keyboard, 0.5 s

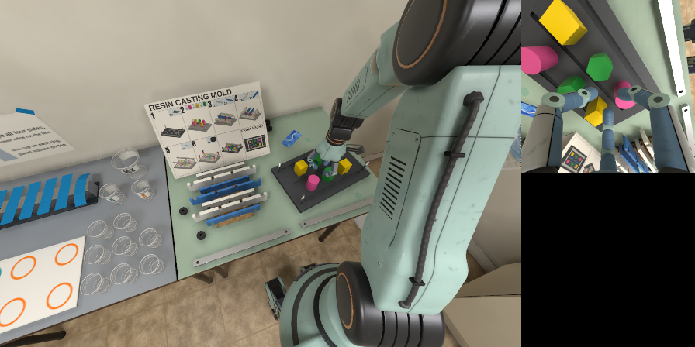R 228 611 423, -1 100 -1, -64 -1 -77, 32, tips 0 -26 145, 21 12 144, -20 11 144. Base. Camera 1515, 0 84 54, 100 0 0

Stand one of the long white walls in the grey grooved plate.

> a123 r1 s50 i1 q24 x24 thumb 0 6 0 index -4 -3 -1 middle 5 -3 -1
